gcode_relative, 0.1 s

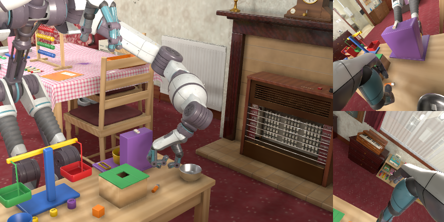R 773 -166 603, 0 0 -100, 100 0 0, 119, tips 21 -14 152, 30 130 154, 6 130 155. L 727 155 78, 3 0 -100, 70 71 2, 11, tips 24 -36 133, 26 -80 135, 9 -54 93. Camera 1652 -808 784, -65 68 -33, 71 70 3

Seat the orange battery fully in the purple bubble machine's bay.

T1 G91 G1 X0.0 Y0.1 Z0.0
T2 G91 G1 X-1.4 Y-8.5 Z0.6 A-1.0 B-1.1 C-3.9 S10.3
